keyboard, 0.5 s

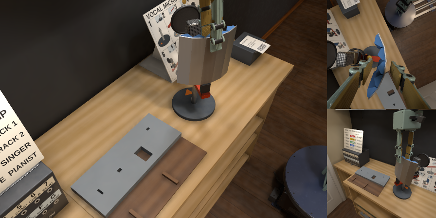R 141 527 751, 13 99 5, 30 1 -95, 56. Base. Camera 1711, 0 75 66, 100 0 0

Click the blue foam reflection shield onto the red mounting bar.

> d39 r70 s14 k2 q5 j3 z16
